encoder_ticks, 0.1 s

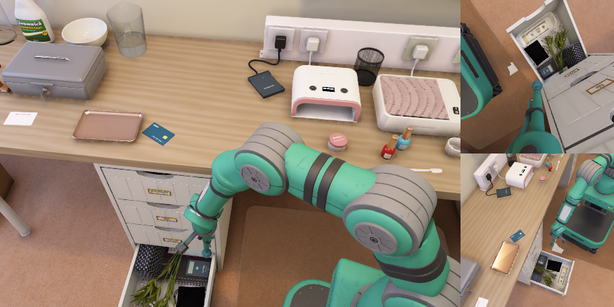R joints 15 37 49 74 -14 19 89, 552 -143 398, 6 -6 -100, 98 -17 6, 40. Torso joints 358. Camera 292 319 1556, 22 -59 -78, -94 -35 -1
2215,2466,2600,2891,1891,2269,3058,40,358

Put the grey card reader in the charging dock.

2219,2540,2618,2813,1874,2243,3184,40,358
